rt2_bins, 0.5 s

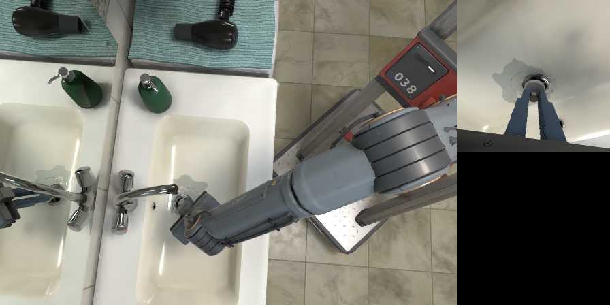R 650 -296 799, 5 -38 -92, 99 12 1, 16. Camera 590 -174 1853, -12 -15 -98, -76 65 0

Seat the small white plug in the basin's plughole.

0 133 123 122 118 129 109 254
